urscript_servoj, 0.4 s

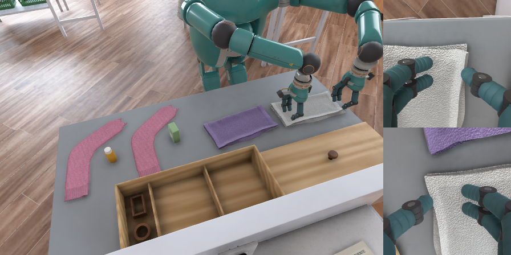R joints 118 24 -93 57 106 -78 -120, 587 29 54, 0 1 -100, -100 8 0, 32, tips 0 -25 145, 12 24 146, -12 25 146. L joints 101 62 -79 77 -85 82 32, 599 263 49, 0 -1 -100, 100 -7 0, 32, tips 0 25 146, 12 -24 147, -12 -24 146. Torso joints 411. Base. Camera 1133 -517 767, -64 15 -75, 29 96 -5
servoj([2.0649, 0.4188, -1.6298, 0.9894, 1.8463, -1.3560, -2.0949]) # right
rq_move(190) # right
set_thumb([0.000, -0.025, 0.145]) # right
set_index([0.012, 0.024, 0.146]) # right
set_middle([-0.012, 0.025, 0.146]) # right
servoj([1.7672, 1.0903, -1.3740, 1.3441, -1.4846, 1.4240, 0.5671]) # left
rq_move(190) # left
set_thumb([0.000, 0.025, 0.146]) # left
set_index([0.012, -0.024, 0.147]) # left
set_middle([-0.012, -0.024, 0.146]) # left
set_torso([0.411])
set_base([0.000, 0.000, 0.0000])

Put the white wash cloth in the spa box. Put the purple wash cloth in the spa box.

servoj([2.1720, 0.6486, -1.6744, 1.2652, 1.9187, -1.3638, -1.6515]) # right
servoj([1.8599, 1.0586, -1.3399, 1.3272, -1.4513, 1.5323, 0.2658]) # left
set_thumb([0.000, 0.025, 0.145]) # left
set_index([0.012, -0.025, 0.147]) # left
set_base([0.000, 0.000, -0.0001])
